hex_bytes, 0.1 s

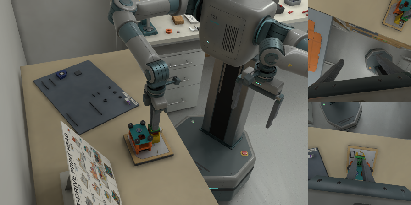R 39 937 938, 0 100 0, 32 0 -95, 18. L 376 792 860, 0 100 0, -74 0 67, 128. Base. Camera 1043, 3 66 75, 100 -4 0

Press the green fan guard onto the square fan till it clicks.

7FD8047CC800800800DC2804800802800800800000800800800
